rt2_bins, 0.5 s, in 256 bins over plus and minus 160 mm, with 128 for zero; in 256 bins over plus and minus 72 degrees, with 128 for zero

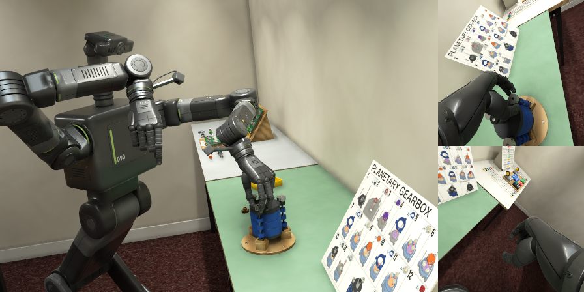R 416 -240 353, 0 0 -100, 70 -71 0, 21, tips 15 22 124, 15 72 126, 6 44 74, -10 40 66, -22 39 59. L 531 9 140, -1 0 -100, -93 36 1, 28, tips 16 -25 125, 24 -68 126, 7 -68 126, -10 -40 61, -22 -39 55. Base. Camera 1139 -1040 628, -55 80 -24, 84 53 -12

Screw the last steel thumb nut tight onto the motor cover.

0 128 127 128 128 128 128 198 128 128 128 128 128 128 128 128 128 128 128 128 128 128 128 128 128 128 128 128 196 182 127 127 128 128 128 128 128 128 128 128 128 130 128 128 130 128 128 128
